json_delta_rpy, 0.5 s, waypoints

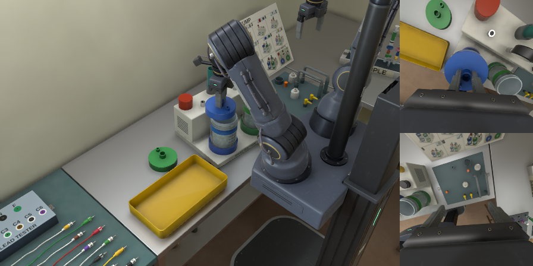R 350 -384 325, 0 0 -100, -17 -98 0, 103. L 365 120 243, 0 0 -100, 30 -95 0, 24. Base. Camera -383 999 1121, 52 -54 -66, -72 -70 0

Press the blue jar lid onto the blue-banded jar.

{"right": {"position": {"x": -0.2, "y": 0.2, "z": 0.1}}, "left": {"position": {"x": -5.3, "y": -17.9, "z": -22.4}, "rotation": {"roll": -0.2, "pitch": 0.1, "yaw": 2.1}, "grip": 0.00}, "base": {"forward": -0.1, "left": 0.0, "turn_left": 0.0}}
